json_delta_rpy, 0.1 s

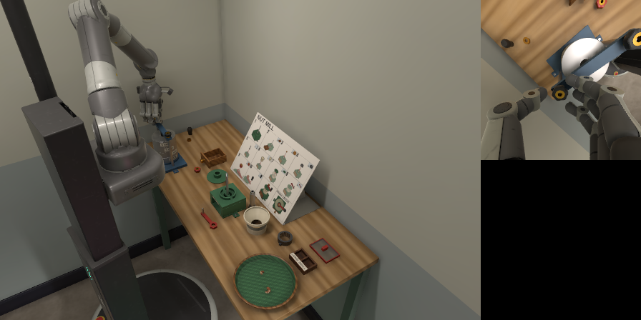R 401 440 1007, 0 0 -100, -79 -62 0, 48, tips 0 -38 175, 30 17 176, 0 33 179, -30 21 176. Camera -253 -948 1863, 52 61 -60, 76 -65 -1

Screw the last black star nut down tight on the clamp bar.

{"arm": {"position": {"x": 0.0, "y": -0.3, "z": -0.1}, "rotation": {"roll": 0.0, "pitch": 0.0, "yaw": 10.2}, "grip": 0.32, "thumb": {"thumb_x": 0.0, "thumb_y": 2.8, "thumb_z": -0.1}, "index": {"index_x": 0.0, "index_y": 3.1, "index_z": 0.2}, "ring": {"ring_x": 0.0, "ring_y": 2.6, "ring_z": 1.0}}}
